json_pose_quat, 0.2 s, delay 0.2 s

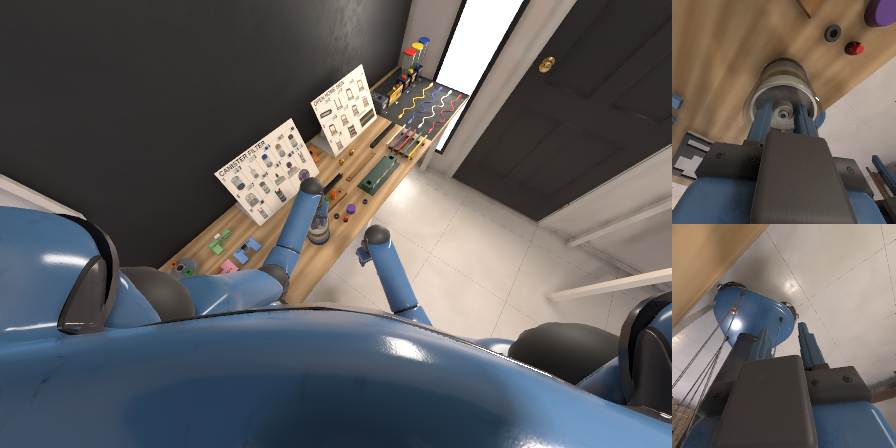R 385 -80 102, 0 0 -100, 54 -84 0, 40. L 515 140 132, 0 0 -100, -1 -100 0, 34. Base. Camera 93 8 947, 46 6 -89, 13 -99 0
{"right": {"position": [0.385, -0.080, 0.102], "rotation": [0.000, -0.959, -0.284, 0.001], "gripper": 0.040}, "left": {"position": [0.515, 0.140, 0.132], "rotation": [0.000, 1.000, -0.004, 0.000], "gripper": 0.034}, "base": [0.000, 0.000, 0.000]}

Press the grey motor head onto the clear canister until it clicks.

{"left": {"position": [0.514, 0.144, 0.161], "rotation": [0.000, 1.000, 0.003, 0.000], "gripper": 0.060}}
